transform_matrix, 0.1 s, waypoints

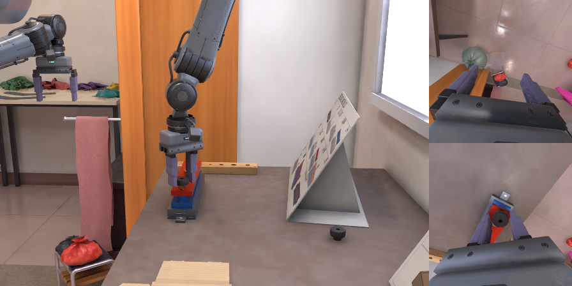R 103 -459 99, 0 1 -100, -52 85 0, 41. L 457 -76 249, 0 0 -100, 0 100 0, 94. Base. Camera -973 -480 466, 97 -5 -25, -5 -100 0
right matrix: -0.854 -0.521 0.005 0.103 -0.521 0.854 0.006 -0.459 -0.007 0.002 -1.000 0.099; gripper: 0.041
left matrix: -1.000 0.000 0.000 0.457 0.000 1.000 0.000 -0.076 0.000 0.000 -1.000 0.249; gripper: 0.094
base: 0.000 0.000 0.000

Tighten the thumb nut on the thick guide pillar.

right matrix: -0.534 -0.845 0.001 0.103 -0.845 0.534 0.007 -0.459 -0.007 0.003 -1.000 0.099
